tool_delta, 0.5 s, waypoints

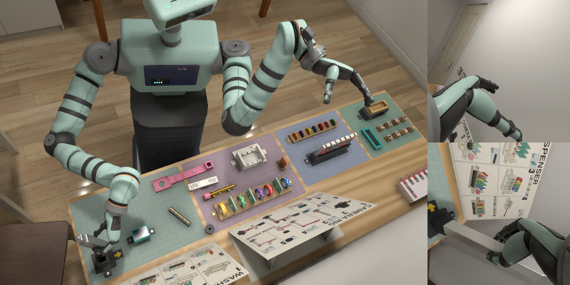R -205 977 189, -70 64 -31, 41 0 -91, 19, tips 12 22 104, 18 54 105, 3 54 105. L 369 513 416, 7 12 -99, -100 3 -7, 81, tips 13 10 103, 18 -89 104, 3 -89 105. Base. Camera 1172, 12 87 49, 99 -14 0

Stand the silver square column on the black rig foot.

R508516518499481500485t500512497i499490497m500497499 L500500500 B500500500
